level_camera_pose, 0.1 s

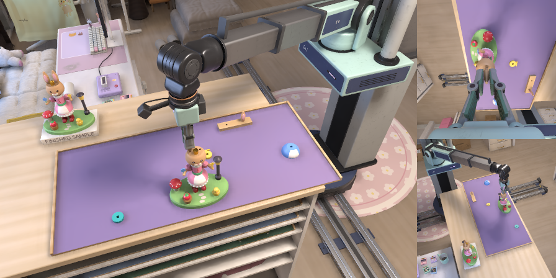R -74 611 599, 0 100 0, -26 0 96, 11. Base. Camera 1669, -3 71 70, 100 4 0
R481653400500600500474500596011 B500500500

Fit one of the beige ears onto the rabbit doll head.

R481654400500600500473500596000
